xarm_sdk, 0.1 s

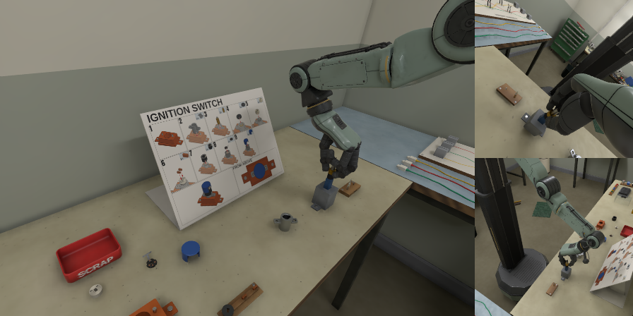R 587 -152 126, 0 0 -100, -98 -17 0, 13, tips 19 39 149, 31 70 150, 8 72 150, -14 48 80. Base. Camera 320 458 508, 63 -58 -52, -65 -76 7
arm.set_servo_cartesian([587.4, -151.9, 125.7, -179.9, 0.0, -80.1])
arm.set_gripper_position(94)
arm.move_thumb(19.2, 39.1, 148.7)
arm.move_index(31.2, 70.3, 150.4)
arm.move_middle(8.0, 71.7, 150.1)
arm.move_ring(-13.5, 48.5, 79.7)
base.move(0.0, 0.0, 0.0)

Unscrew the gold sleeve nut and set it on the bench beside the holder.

arm.set_servo_cartesian([587.3, -152.0, 125.8, -179.9, 0.0, -80.0])
arm.set_gripper_position(0)
arm.move_thumb(19.2, 38.1, 148.7)
arm.move_index(31.2, 69.3, 150.4)
arm.move_middle(8.0, 65.7, 150.1)
arm.move_ring(-13.5, 48.5, 79.8)
